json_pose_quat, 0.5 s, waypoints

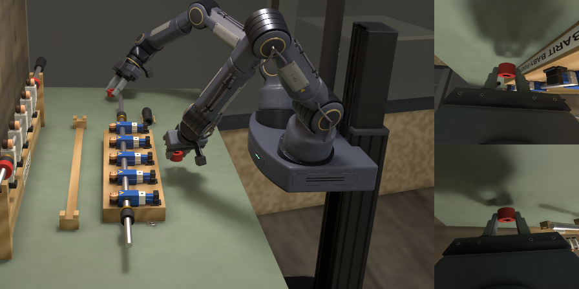R 598 -547 38, 59 35 -73, -51 86 0, 37. L 426 75 50, 17 -66 -73, 97 24 0, 36. Base. Camera 638 1759 779, -18 -91 -38, -98 17 6
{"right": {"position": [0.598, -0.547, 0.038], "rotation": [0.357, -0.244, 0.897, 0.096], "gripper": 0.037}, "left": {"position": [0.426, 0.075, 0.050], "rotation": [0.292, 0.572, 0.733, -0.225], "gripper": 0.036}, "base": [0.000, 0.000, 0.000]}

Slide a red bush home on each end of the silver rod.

{"right": {"position": [0.587, -0.521, 0.058], "rotation": [0.144, -0.395, 0.905, 0.063], "gripper": 0.000}, "left": {"position": [0.470, 0.224, 0.112], "rotation": [0.123, 0.636, 0.756, -0.099], "gripper": 0.026}}
